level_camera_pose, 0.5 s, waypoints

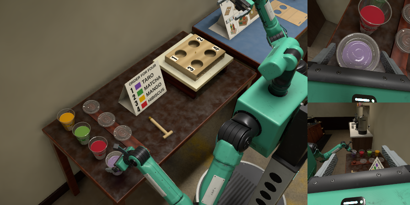R 357 956 1376, -77 7 -63, -63 -18 75, 110. L -180 1426 832, -58 74 34, 51 0 86, 110. Base. Camera 1526, 0 77 64, 100 0 0
R589739594423507437437482575110 L455857458442574534551500586110 B500500500

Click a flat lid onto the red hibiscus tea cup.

R590739594423507437437482575110 L455848460443574535552500585110
